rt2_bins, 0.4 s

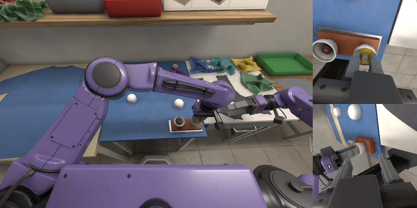R 369 -364 116, 0 87 -50, 0 -50 -87, 60. L 339 -207 82, 1 0 -100, 0 -100 0, 24. Base. Head 0 57. Camera 120 -1 566, 54 0 -84, 0 -100 0

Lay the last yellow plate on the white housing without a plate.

0 128 128 128 128 128 128 91 128 130 138 126 130 128 83 128 128 128 128 128
